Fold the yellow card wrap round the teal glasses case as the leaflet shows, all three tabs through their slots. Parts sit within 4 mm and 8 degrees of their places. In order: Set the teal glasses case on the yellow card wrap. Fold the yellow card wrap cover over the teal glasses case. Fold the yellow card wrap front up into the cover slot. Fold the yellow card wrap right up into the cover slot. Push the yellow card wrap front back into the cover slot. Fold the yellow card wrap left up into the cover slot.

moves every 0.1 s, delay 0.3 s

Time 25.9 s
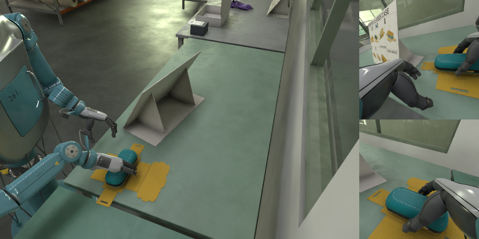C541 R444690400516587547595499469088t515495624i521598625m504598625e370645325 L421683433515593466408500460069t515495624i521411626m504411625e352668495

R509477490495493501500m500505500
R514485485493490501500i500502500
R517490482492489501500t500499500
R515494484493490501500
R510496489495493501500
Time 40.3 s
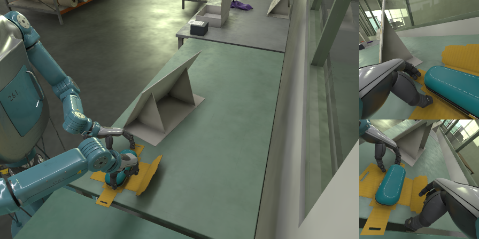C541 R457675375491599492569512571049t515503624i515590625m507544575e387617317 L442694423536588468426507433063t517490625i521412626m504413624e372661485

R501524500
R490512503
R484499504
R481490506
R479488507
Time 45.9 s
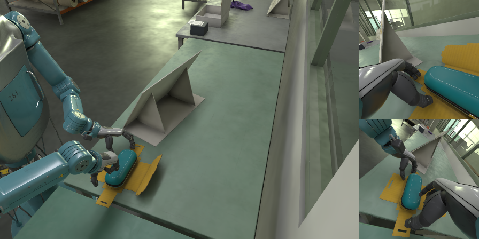C541 R437677380486599500561508579049t515503624i515590625m507544575e379617311 L442694422537588468426507433063t518491625i521412626m504413624e372661485

R551497482498502499500
R549501482497502499500
R540511486497502499500
R528522490
R513533495498501499500
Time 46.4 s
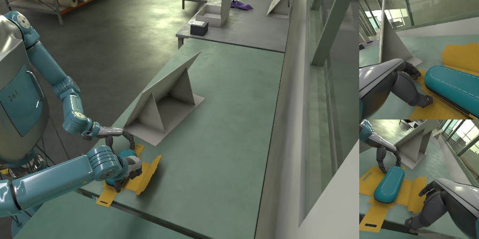C541 R460674372487599499562509578049t515503624i515590625m507544575e390617320 L442694422536588468426507433063t518491625i521412626m504413624e372661485

R501538499
R493536502501499501500
R488529503503497503500
R484517504505496505500
R481507505506494507500e497503498
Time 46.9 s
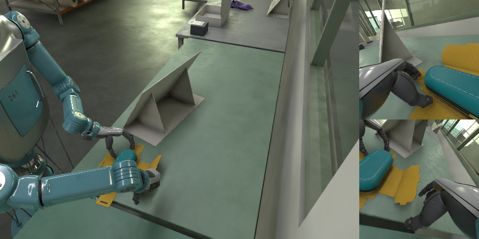C541 R471685368487599497563511577049t515503624i515590625m507544575e397622330 L442694422536588468426507433063t518491625i521412626m504413624e372661485

R480503505507493508500e497501498
R481501504507494507500
R484498504504497505500
R488493503
R492491502
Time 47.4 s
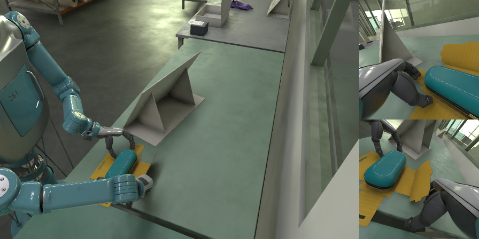C541 R462693370478598504555509583049t515503624i515590625m507544575e396626331 L442694422536588468426507433063t518491625i521412626m504413624e372661485

R494491502
Ri501500500
R498498501
R499500501
Ri502499500
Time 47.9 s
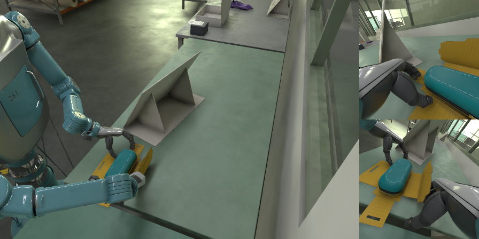C541 R456690372474596506553509584049t515503624i514591625m507544575e393625327 L442694422536588468426507433063t517491625i521412626m505413624e372661485

hold
R499499501i503499501
R498495501
R496491502
R494489503500499500500
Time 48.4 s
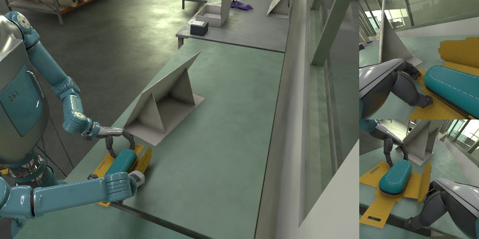C541 R456689372474596506553509584049t515503624i514591625m507544575e392625326 L442694422536588468426507433063t517491625i521412626m505413624e372661485

R492489503499500499500
R490490504499501498500
R488492504498502497500
R488493505498502497500
R487494505498502497500
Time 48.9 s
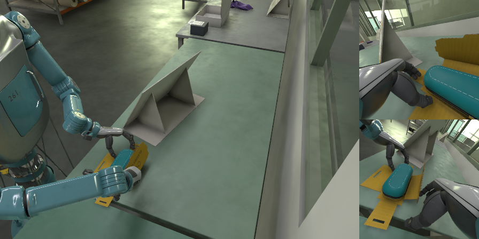C541 R453684373476597506554509584049t515503624i516591626m507544575e390623323 L442694422537588468426507433063t517491625i521412626m505413624e372661485

R487495505498502497500
R487496505497502497500
R487497505497502497500
R487498505498502497500i500499500
R488499504499502497500e492494492
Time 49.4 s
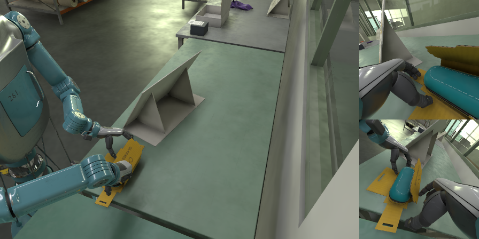C541 R447681375482598502558509581049t515503624i516591626m507544575e384621316 L442694422536588468426507433063t517491625i521412626m505413624e372661485

R492500503499502498500
hold
R500500501
Ri500499499
hold
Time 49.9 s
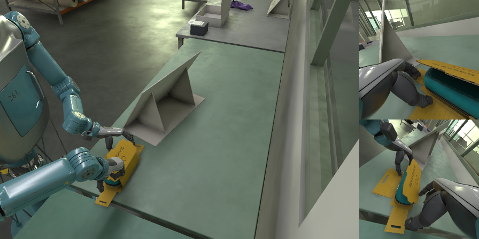C541 R441680377487599500562509578049t515503624i516591626m507544575e380618312 L442694422537588468426507433063t517491625i521412626m505413624e372661485

R500500500
R498499501i500499500
R496498501
R495498502i500499501
R495499502
R496500501
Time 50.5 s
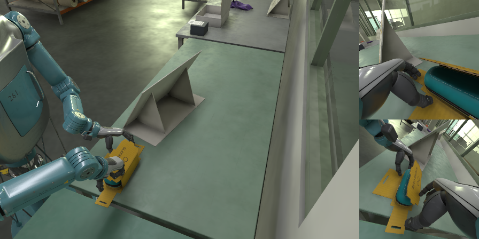C541 R441679377486599500562509578049t515503624i515590625m507544575e380618312 L442694422536588468426507433064t517491625i521412626m505412624e372661485

hold
Ri501500500
hold
hold
R498498502
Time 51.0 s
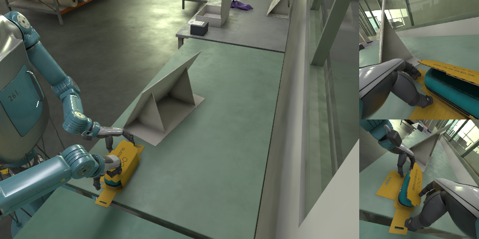C541 R439679378487599500562509578049t515503624i515590625m507544575e379618311 L442694422536588468426507433064t517491625i521412626m505412624e372661485

R495495504
R493493505
R492494505
R491495506
R492497505
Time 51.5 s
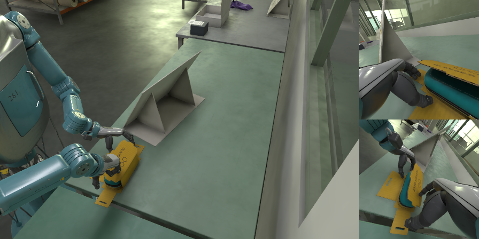C541 R438678379486599500562509578049t515503624i515591625m507544575e379617311 L442694422536588468426507433064t517491625i521412626m505412624e372661485

R496499503
R499500501
Ri499500500
hold
hold
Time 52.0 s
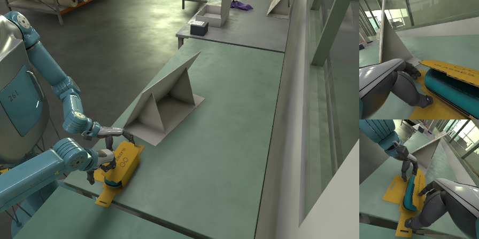C541 R434675381487599500562509578049t515503624i516591625m507544575e378616310 L442694422536588468426507433064t518491625i521412626m505412624e372661485

hold
R499505500
R497509501
R496513501i501499501
R496514501
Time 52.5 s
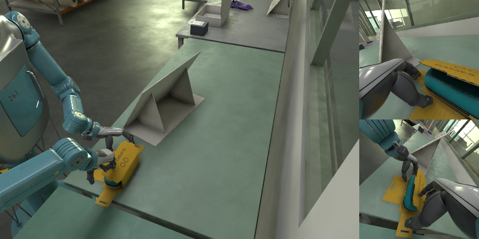C541 R434675381486599500562509578049t515503624i514591625m507544575e378616310 L442694422536588468426507433064t517491625i521412626m505412624e372661485

R497513499
R498512498
R499511497
R498512497i500500499
R498512497
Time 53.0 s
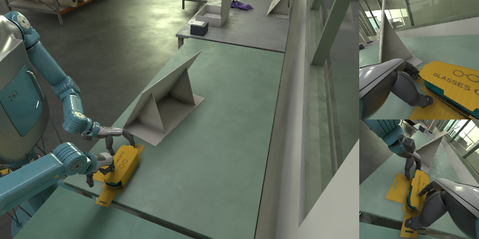C541 R432681382486599500562509578049t515503624i515591626m507544575e377618310 L442694422536588468426507433064t518491625i521412626m505412624e372661485

R498512497
Ri500499500
hold
hold
L498502501i500499500
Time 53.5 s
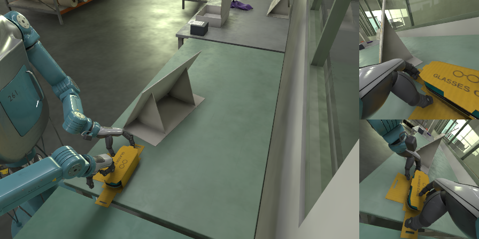C541 R432681382489599502562505578049t515503624i516591625m507544575e375618310 L442694423537587468426507433064t518491625i521412626m505412624e372661485

Ri499498501 L496494501t497506500i500497500m499497501
L493480502502503502500t497508500i500495500m500495501
L489468503504507502500t499506500i500495500
L486469502505511504500m500497500e508496510
L485476499506513505500e510496509
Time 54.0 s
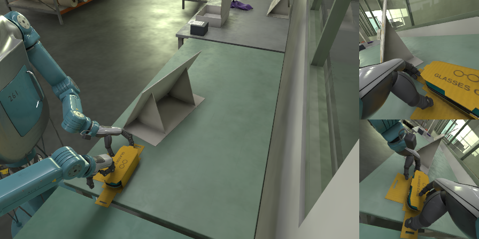C541 R432682382489599503562505579049t515503624i516591625m507544575e375618309 L440692423536588469426507433070t516495625i521410626m504410625e371662486

Ri499498501 L487485497507515505500e509496507
L488494495508516505500e508496506
L489498494508516506500
L489499493507516506500
L489500492507516506500
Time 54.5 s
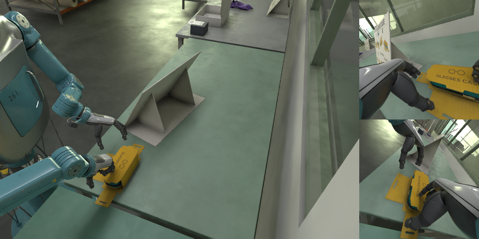C541 R432681382489599503562505579049t515503624i515591625m507544575e375619309 L432680423523593472413507452079t515500625i521406626m504406625e375660490

L489501492507516506500
L488501492507516506500
Ri499499500 L488502493507517506500
L489502493507517506500
L490504493507516506500
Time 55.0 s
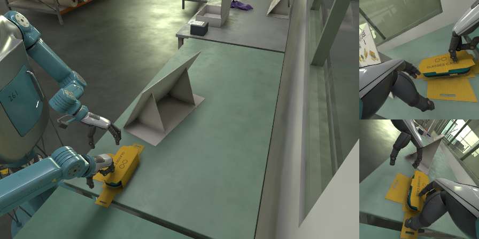C541 R432681382489599503562504579049t515503624i515590626m507544575e375618309 L425680420506598480402502480079t515500625i521406626m504406625e378658491

L489506493508516506500
L488508493508516506500e508494498
L488510493507516506500e507494498
L488513493507516506500
L488515494507516506500
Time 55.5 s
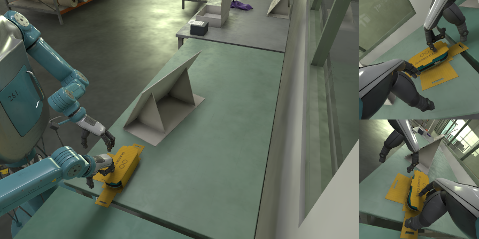C541 R432681382489599503562505579049t515503624i515591626m507544575e375618309 L418682417493600494401493509079t515500625i521406626m504406625e382656490

L489516495507516506500
L492514496505513505500
Ri500499500 L495510497504509503500
L497505498
hold
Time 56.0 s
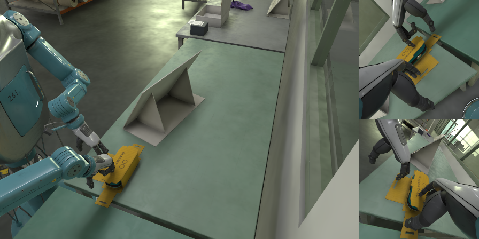C541 R432681382489599503562505579049t515503624i515591625m507544575e375618309 L411688415483598511408480535079t515500625i521406626m504406625e384654488

L501501500500500501500
hold
hold
Lt505497500i500497499
Ri499499501 Lt532479499i501483495m500490500
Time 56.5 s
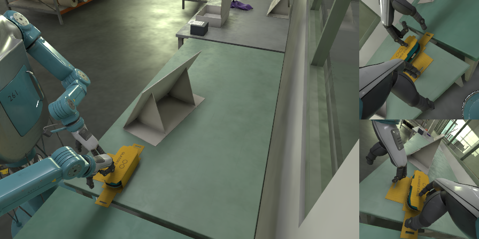C541 R432681382489599503562505579049t515503624i515591625m507544575e375618309 L410690414482597514411477539079t515500625i521406626m504406625e384653488

Lt554452487i503469488m500473498
Lt549430468i504462479m500452485
Ri499499500 Lt515422454i504468476m500459482
Lt486440462
Lt482469479m501490491
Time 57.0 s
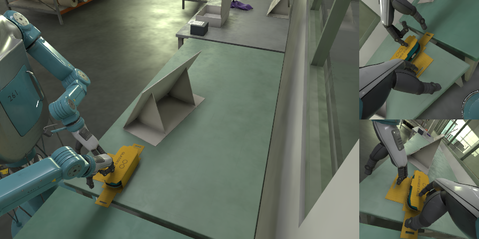C541 R432681382489599503562505579049t515503624i515591626m507544575e375618309 L410690414482597514411477539070t561469619i523381617m504386625e384653488

Lt491492497i500505504m501497497
Lt498504507i498546522m500522514
Lt497517516i496588505m500579514
Lt487526521i495588461m501604475
Lt475528517i496550446m501575441
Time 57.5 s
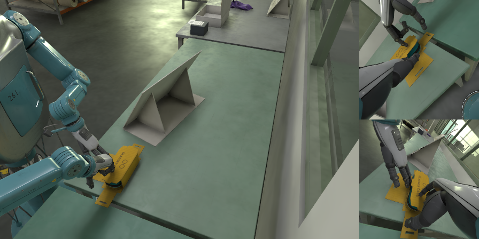C541 R432681382489599503562505579049t515503624i515591625m507544575e375618309 L410690414482597514411477539027t560400577i526362602m505352607e384653488

Lt480519510m501528447
Lt489509503
Lt497505501i500500497m500500493
hold
L501503499i500500499
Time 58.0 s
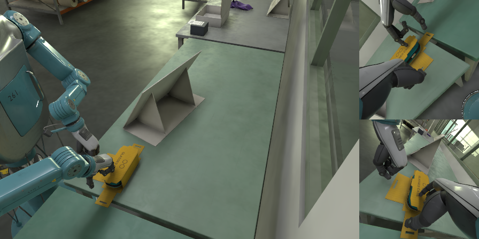C541 R432681382489599503562505579049t515503624i515591625m507544575e375618309 L410690414482597514411477539000t536431601i521458566m505460568e384653488

L502509499
L503515498
L505519499t499500500
L505518498
L504516499
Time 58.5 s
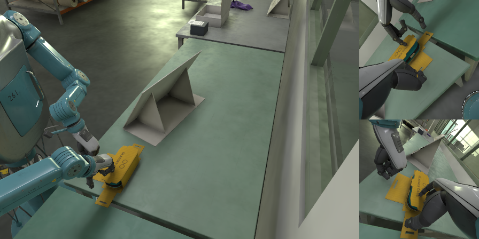C541 R432681382489599503562505579049t515503624i515591625m507544575e375618309 L410692414482597514411477539000t535435602i521458564m505460564e384654488

L503511498
L504505499
L506502498
R497511498 L507502498500500500500
L507502498
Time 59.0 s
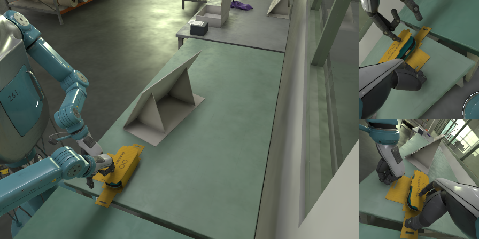C541 R432681382489599503562505579049t515503624i515591625m507544575e375618309 L412699413482597514411477539000t535434601i521458564m505460564e382655487

R496511498i500498500 L507502499
L506502499t499501501
L504502500t499500501
hold
Ri501497501 Lt499498500
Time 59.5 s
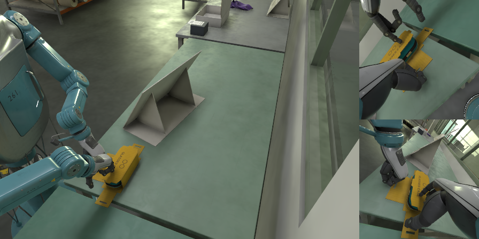C541 R431681382489599503562505578049t515503624i514591625m507544575e375618309 L415699412482597514411478540000t535436602i521458564m505460564e383654486

Lt499497500
L503502501
L503499501500500500500t500497499
Ri502496501 L504496500500500498500t500496499
L504493500499499495500t500496498
L505490500497499491500t499496497e502499507
L506489499496500487500e501500510
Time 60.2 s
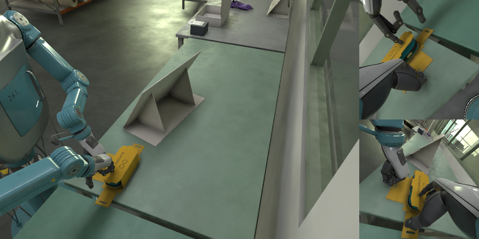C541 R431681382489599503562505578049t515503624i515592625m507544575e375618309 L415699412483598513411479541000t535436604i521458564m505460564e383654486

Ri501496501 L508488498495500484500e499502510
L510487497494499483500t499494495e499502509
L513486496494499484500t499493494
L517488496496499486500t499491493
Ri502495501 L518491495497499489500t499492492
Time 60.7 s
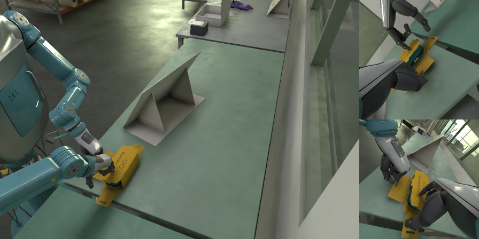C541 R431681382489599503562505578049t515503624i515591625m507544575e375618309 L417694411503600507409499541000t535439607i521458564m505460564e383654490

L520493495498499494500t499492493
L520495494t499495495
L518496495
L514497496t499497498
L511498497
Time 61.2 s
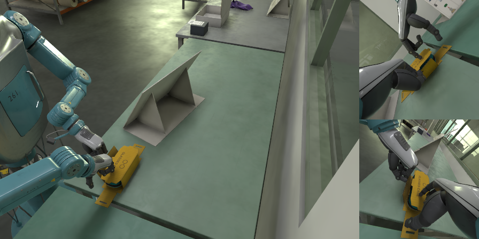C541 R432681382490599503562505578049t515503624i515591626m507544575e375618309 L425688409521598500410519540000t534433599i521458563m505460564e384654492

Ri502495500 L509499497t500497499
L506500498t500497499
L504501499t500497498
Ri502494501
hold
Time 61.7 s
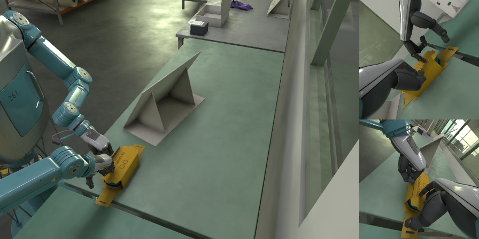C541 R432681381490599502562505578049t515503624i515591625m507544575e375618309 L430687407521598501410519540000t534434601i521458563m505460564e386652489

hold
L501500500t500496498
Ri502493501 L498497500
L497491501
L498487501
Ri501494502 L503490505501502503500t499500500
Ri501493502 L508496510502504506500t500501500
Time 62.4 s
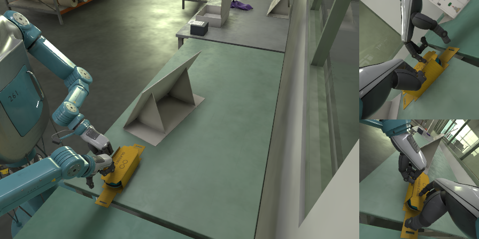C541 R432681382489599503562505578049t515503624i515591625m507544575e375618309 L430685407521598500410519540000t535433601i521458564m505460564e386652489

L517499519504506510500e514487516
L523499525505507513500e518482519
L528498523505508514500
L529499517505507515500
Ri502494500 L528504508506505513500
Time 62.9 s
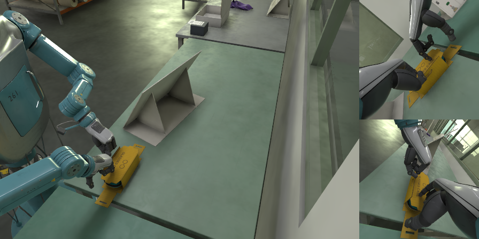C541 R432681382490599503562504578049t515503624i515591626m507544575e375618309 L434682413511599503412509546000t535435602i521458564m505460564e390649493

R496511498 L523508501506503511500
R497507498 L514511499505501508500
R499503499 L506512499
R500496499497499503500i501494500 L501513500501500501500
R501490496 L499511500
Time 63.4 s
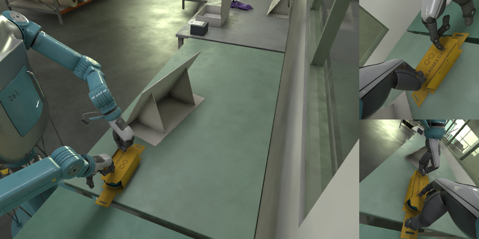C541 R432681382489599503562505578049t515503624i515591625m507544575e375618309 L446684419489599513417484554000t535435602i521458564m505460564e398639492

R502481490497500500500i499500500 Lt500500501
R501478483496500499500i499504500 L500507500t500501502
R499484475492500497500i499505500 Lt500501503
R498494469487501494500
R498501466484501493500 Lt500501504
